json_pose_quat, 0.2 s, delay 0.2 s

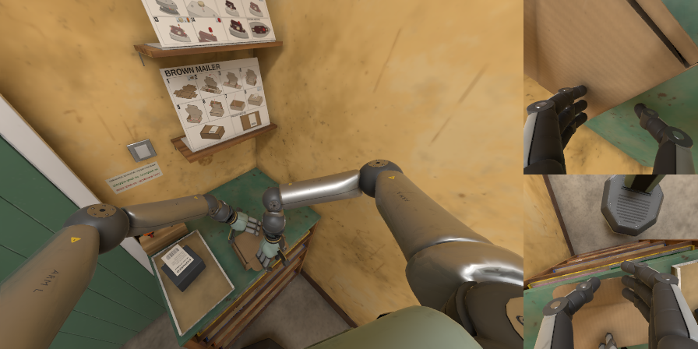R 412 -146 947, -12 2 -99, -27 96 5, 30, tips 0 -25 145, 23 23 147, 0 23 147, -23 23 147. L 593 -96 918, 8 -49 -87, 58 73 -36, 69, tips 0 45 145, 23 -43 147, 0 -43 147, -23 -43 147. Base. Head -16 41. Camera 137 -25 1657, 72 -21 -66, -28 -96 0
{"right": {"position": [0.412, -0.146, 0.947], "rotation": [0.056, 0.138, -0.989, -0.017], "gripper": 0.030, "thumb": [0.000, -0.025, 0.145], "index": [0.023, 0.023, 0.147], "middle": [0.000, 0.023, 0.147], "ring": [-0.023, 0.023, 0.147]}, "left": {"position": [0.593, -0.096, 0.918], "rotation": [0.117, 0.286, 0.923, -0.230], "gripper": 0.069, "thumb": [0.000, 0.045, 0.145], "index": [0.023, -0.043, 0.147], "middle": [0.000, -0.043, 0.147], "ring": [-0.023, -0.043, 0.147]}, "base": [0.000, 0.000, 0.000], "head": [-0.279, 0.714]}

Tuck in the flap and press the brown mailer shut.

{"right": {"position": [0.410, -0.157, 0.906], "rotation": [0.058, 0.162, -0.985, -0.016], "thumb": [0.000, -0.025, 0.146]}, "left": {"position": [0.585, -0.087, 0.916], "rotation": [0.149, 0.165, 0.952, -0.210], "gripper": 0.070, "thumb": [0.000, 0.046, 0.145], "index": [0.023, -0.037, 0.147]}}
